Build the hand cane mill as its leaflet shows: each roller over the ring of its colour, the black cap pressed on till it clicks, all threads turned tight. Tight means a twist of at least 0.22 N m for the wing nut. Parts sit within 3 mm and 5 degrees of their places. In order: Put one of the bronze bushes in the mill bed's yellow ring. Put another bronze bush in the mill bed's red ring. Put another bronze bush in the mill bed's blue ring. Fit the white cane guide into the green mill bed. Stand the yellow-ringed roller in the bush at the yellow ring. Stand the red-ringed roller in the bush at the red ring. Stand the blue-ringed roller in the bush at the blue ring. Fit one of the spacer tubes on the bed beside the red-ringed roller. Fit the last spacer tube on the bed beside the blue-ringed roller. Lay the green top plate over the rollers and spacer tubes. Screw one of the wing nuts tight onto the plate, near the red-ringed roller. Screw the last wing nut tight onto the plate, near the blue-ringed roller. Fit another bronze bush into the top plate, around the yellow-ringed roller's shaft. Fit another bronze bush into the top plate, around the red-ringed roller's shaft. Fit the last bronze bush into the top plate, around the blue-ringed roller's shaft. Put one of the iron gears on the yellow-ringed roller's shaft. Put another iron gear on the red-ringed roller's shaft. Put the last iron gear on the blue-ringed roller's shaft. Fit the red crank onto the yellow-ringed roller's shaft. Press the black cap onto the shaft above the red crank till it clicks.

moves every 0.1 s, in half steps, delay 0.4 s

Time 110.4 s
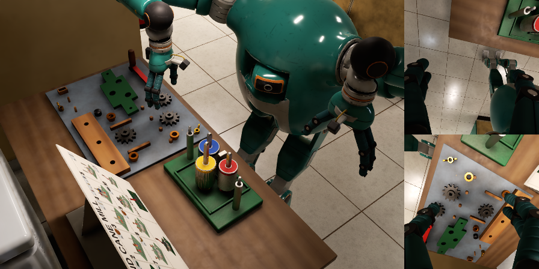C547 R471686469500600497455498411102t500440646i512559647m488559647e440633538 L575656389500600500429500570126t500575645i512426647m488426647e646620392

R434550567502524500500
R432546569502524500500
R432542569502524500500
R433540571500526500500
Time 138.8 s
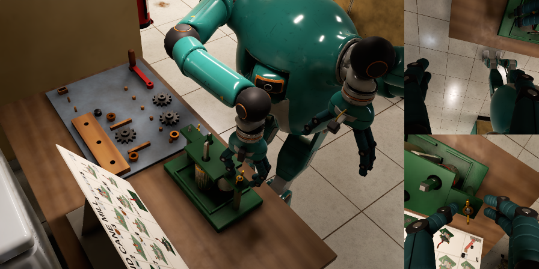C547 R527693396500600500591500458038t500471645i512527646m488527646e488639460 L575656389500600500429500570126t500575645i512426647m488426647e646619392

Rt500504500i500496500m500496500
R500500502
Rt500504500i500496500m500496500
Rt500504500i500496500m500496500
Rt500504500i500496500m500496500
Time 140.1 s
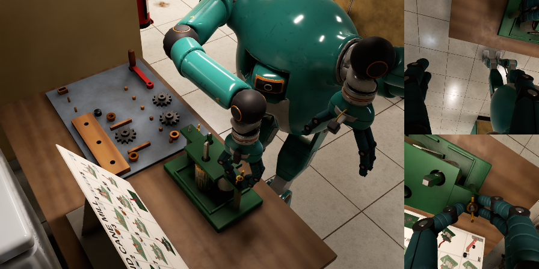C547 R526693396500600500591500458017t500482645i512517646m488517646e488639460 L575656389500600500429500570126t500575645i512426647m488426647e646619392

Ri500496500m500496500
Ri500496500m500501500
Ri500495500
Rt500511496i500492497m500491497
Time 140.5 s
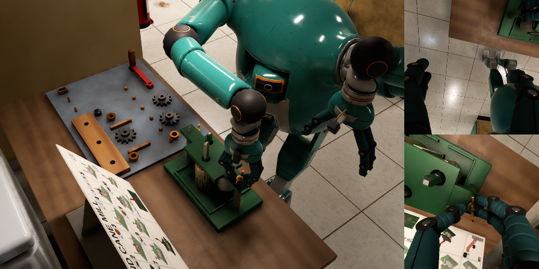C547 R526693396500600500591500458011t500485645i512512646m488514647e488639460 L575656389500600500429500570126t500575645i512426647m488426647e646619392

Rt500522490i500484492m500482493
Rt500527486i500480489m500478490
Rt500521490i500484492m500484493
R500500500500520500500i500484492m500484493
R500500500500556500500i500485493
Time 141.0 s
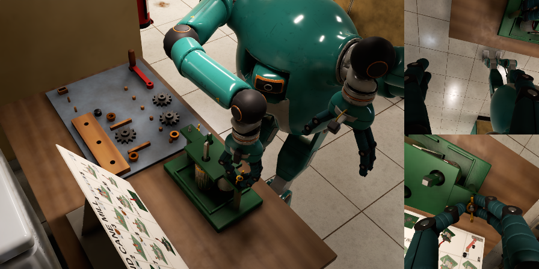C547 R526693396500600500591500458008t500485645i512510647m488512646e488639460 L575656389500600500429500570126t500575645i512426647m488426647e646619392

R500500500500582500500i500486493m500483492e500492500
R500500500502592500500
R500500500502590500500t500522489i500485493m500481491
R500500500502584500500t500524487i500484492m500479490
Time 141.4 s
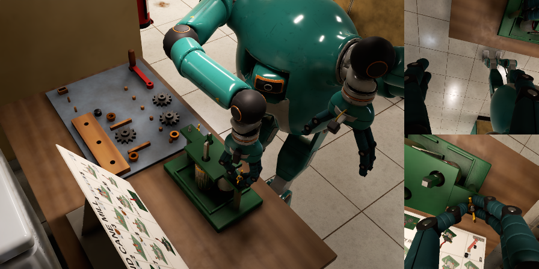C547 R526693396500600500585500447005t500487644i512507645m488511646e488640460 L575656389500600500429500570126t500575645i512426647m488426647e646619392

R500500500500578500500i500483491m500478489
R498500500500572500500t500526485i500482490m500476488e498492500
R498500500502566500500t500528483i500481489m500475487
R498500500502562500500
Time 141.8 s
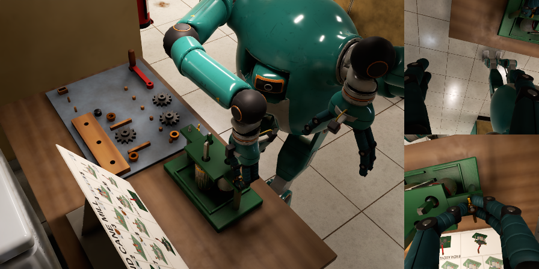C547 R526693396500600500535500406005t500487644i512507645m488511646e488639460 L575656389500600500429500570126t500575645i512426647m488426647e646619392

R498500502502550500500t500528484i500482490m500474487
R498500502500534500500
R498500502500522500500
R498500502502520500500
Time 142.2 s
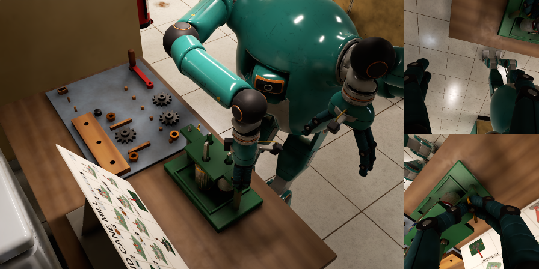C547 R527693396500600500483500401004t500487644i512506645m488511646e488638460 L575656389500600500429500570126t500575645i512426647m488426647e646620392

R500500500500496500500
Ri500483491m500472486
hold
hold
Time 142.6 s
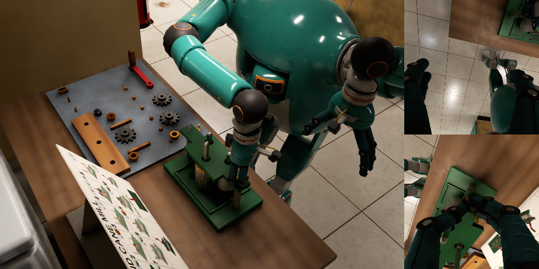C547 R527693396500600500460500408004t500488644i512505645m488512646e488638460 L575656389500600500429500570126t500575645i512426647m488426647e646620392

hold
Rt500519491i500488494m500482492
R500498500t500505499i500497499m500495499
R500496500t500499500i500501500m500501500
R500496502t500498500i500502500m500502500
R500496502t500497499i500503499m500503499
R498492500t500495499i500507499m500505499
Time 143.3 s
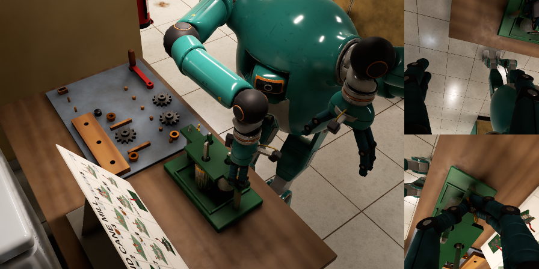C547 R527693396500600499464499407004t500487644i512506645m488512646e488638460 L575656389500600500429500570126t500575645i512426647m488426647e646620392

R498476500t500491500i500516500m500509499
R500458504500498500500t500493501i500517501m500508500
R500440520500484500500i500510501
R498430540500466500500i500503501m500502501
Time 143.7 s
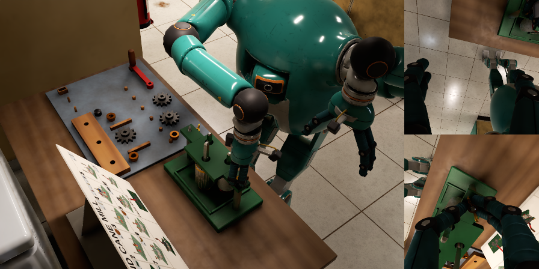C547 R527693396500600500464499407011t500484644i512509646m488515647e488637460 L575656389500600500429500570126t500575645i512426647m488426647e646620392

R493452573500454500500e443472536
R488486604500448500500e418492548
R482514618500442500500i500499500e411512555
R476536621502440500500e415526557
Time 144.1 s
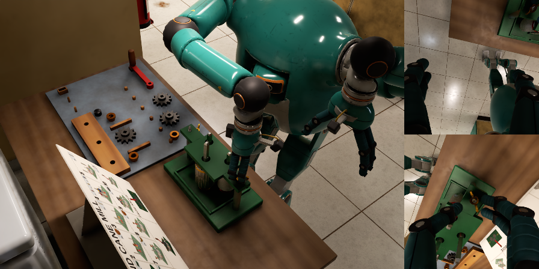C547 R527682399500600499472499404029t500477645i512524646m488523646e485631463 L575656389500600500429500570126t500575645i512426647m488426647e646620392

R472548619502438502500
R467558616502438502500
R463562610502438500500
R456570605502438500500
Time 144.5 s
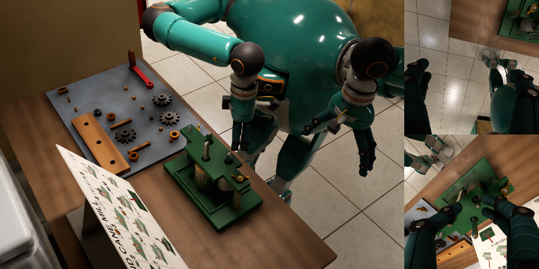C547 R524680422500600498512498401030t500477645i512523647m488524647e467632475 L575656389500600500429500570126t500575645i512426647m488426647e646620392

R449576597502438502500
R445576590502440502500
R445570576502446502500
R448562561502454502500e466528586
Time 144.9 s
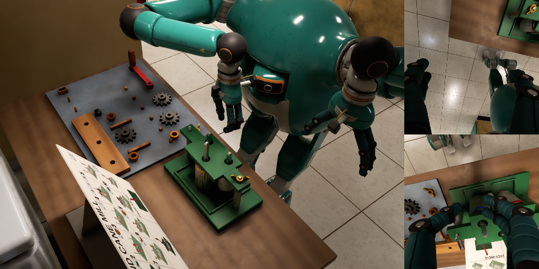C547 R516693447500600499556499417030t500477645i512523647m488524647e452643490 L575656389500600500429500570126t500575645i512426647m488426647e646620392

R458550542502464502500
R468536525502474500500
R481522512502484500500
hold
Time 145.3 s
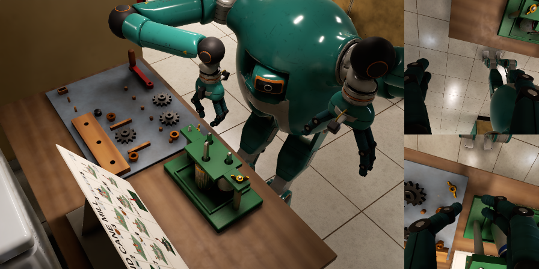C547 R506706464500600499583500445030t500477645i512523647m488524647e443651505 L575656389500600500429500570126t500575645i512426647m488426647e646620392

hold
hold
hold
R498514500t500501500i500498500m500498500
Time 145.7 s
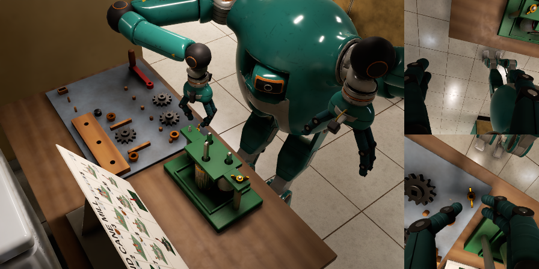C547 R499715470500600500593500464030t500477645i512523647m488524647e440654516 L575656389500600500429500570126t500575645i512426647m488426647e646620392

R498528500500502500500t500506498i500494498m500494498
R500540500t500502499i500497499m500497499
R500542498t500508498i500493498m500493498
R500536500t500498502i500502501m500501501
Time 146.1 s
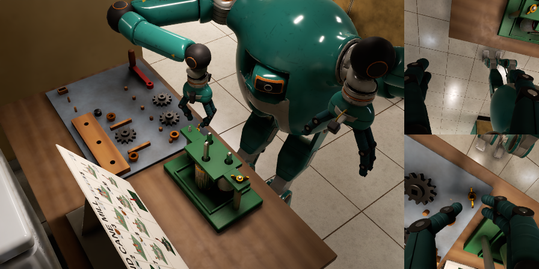C547 R499715470500600500593500464029t500477645i512523647m488523647e440655516 L575656389500600500429500570126t500575645i512426647m488426647e646620392

R500526500i500502501
R500514500
R500504500t500498500
Rm500501500
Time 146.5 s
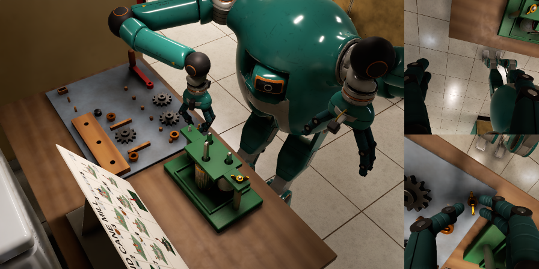C547 R499723470500600501593500463021t500480644i512519645m488519646e440659517 L575656389500600500429500570126t500575645i512426647m488426647e646620392

hold
Rt500504500i500496500m500496500
hold
Rt500504500i500495500m500495500
Rt500505500i500495500m500495500
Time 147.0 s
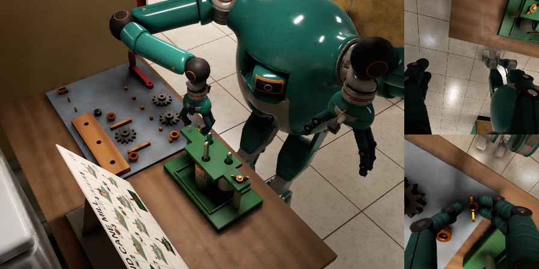C547 R499726470500600500593500463025t500478645i512520646m488520646e440662517 L575656389500600500429500570126t500575645i512426647m488426647e646620392

Ri500496500m500495500
Rt500505500i500495500m500495500
Rt500505500i500495500m500495500
Rt500499500i500495500m500500499
R500502500t500503499i500498499m500497499
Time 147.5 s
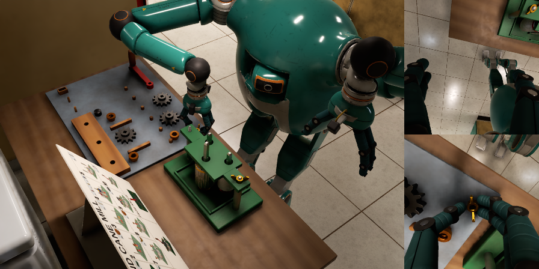C547 R499726470500600500593500463014t500484645i512515646m488515647e440662517 L575656389500600500429500570126t500575645i512426647m488426647e646620392

Rt500509496i500495497m500493497
Rt500515494i500491496m500489496
Rt500516493i500490496m500488496
R500496500i500490496m500488495
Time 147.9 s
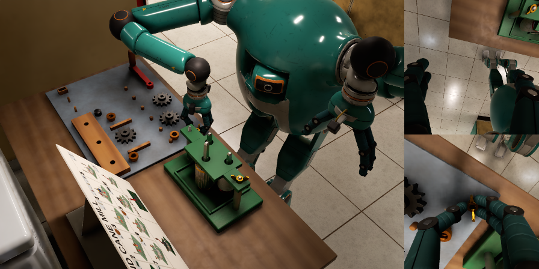C547 R499726470500600500593500463010t500485646i512512647m488513647e440661517 L575656389500600500429500570126t500575645i512426647m488426647e646620392

R500478500
R500454500500496500500t500511495i500492497m500489496
R500430496500484500500t500509497i500494498m500491497
R497410488500468500500t500509496
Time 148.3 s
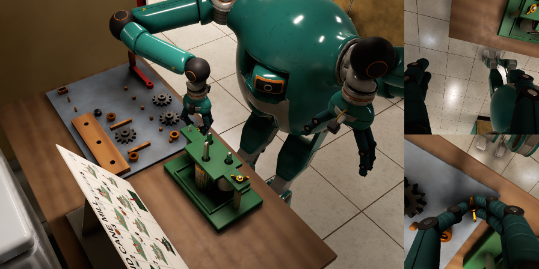C547 R499726470500600501593500463006t500488645i512511646m488512647e440661517 L575656389500600500429500570126t500575645i512426647m488426647e646620392

R489396471500454500500t500510496i500493497m500490496
R483390453500444500500t500512495i500492497m500489496
R482398435500440500500t500513494i500491496m500488495
R486412419500440500500t500514494i500490496m500487495
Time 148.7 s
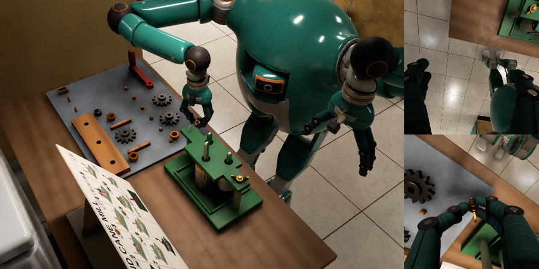C547 R498714470500600500596500471007t500487645i512511646m488512647e440656516 L575656389500600500429500570126t500575645i512426647m488426647e646620392

R492442414500446500500e524474439
R496474416500454502500e526488439
R497494432500466502500
R499504452500476500500
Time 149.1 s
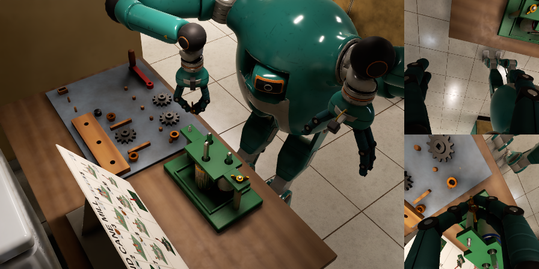C547 R494689455500600500598500518006t500488645i512510646m488512647e443641508 L575656389500600500429500570126t500575645i512426647m488426647e646620392

R500506476498488500500t500512495i500493497m500488495
R499502492498496500500t500509496i500494498m500490496
hold
hold
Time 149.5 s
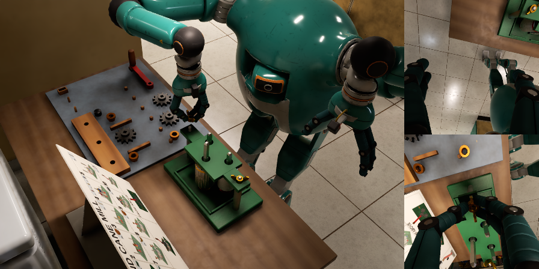C547 R494687440500600501590499544006t500488645i512510646m488512647e447640497 L575656389500600500429500570126t500575645i512426647m488426647e646619392

hold
R500502500502500496500
R498502500505500493500
R498504500
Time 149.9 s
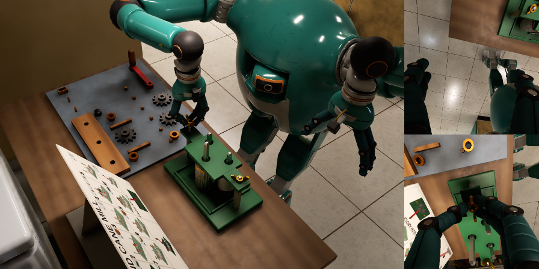C547 R494687439500600500589500546007t500487645i512511646m488512647e448640497 L575656389500600500429500570126t500575645i512426647m488426647e646619392

R500508498
R500512500
R500510500
R500510500
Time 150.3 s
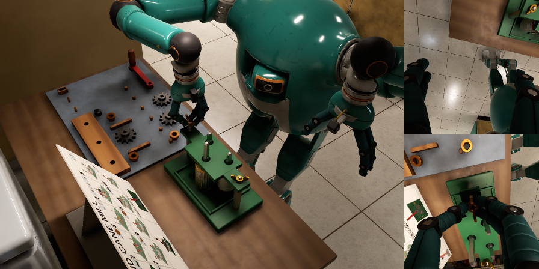C547 R494687439503600502589496546007t500487645i512511646m488512647e448641497 L575656389500600500429500570126t500575645i512426647m488426647e646620392

R500510500
R500510500
R500510500500500498500
R500510500
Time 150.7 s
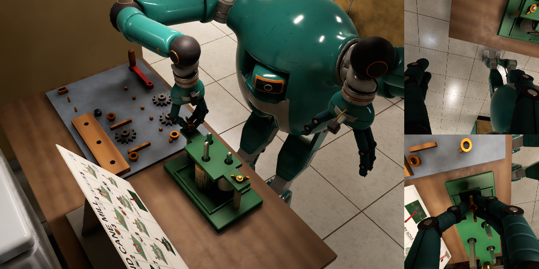C547 R494690439503600502589496546007t500487645i512511646m488512647e447642497 L575656389500600500429500570126t500575645i512426647m488426647e646620392

R500508500
hold
R502504500t500512495i500493497m500489496
Rt500513494i500492496m500488495
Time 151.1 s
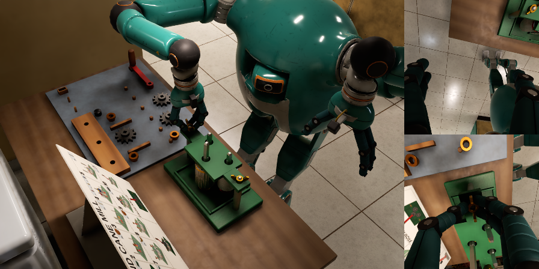C547 R493692439504600502589496546007t500487645i512510646m488512647e447644497 L575656389500600500429500570126t500575645i512426647m488426647e646620392

R500500500t500515494i500491497m500487495
hold
Ri500492497
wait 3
R504498500498500504500t500511495i500493497m500490496
R506496499497500508500t500504499i500498499m500497499
R504494500t500499500i500501500m500501500
R504492500498500502500t500498500i500502500m500502500
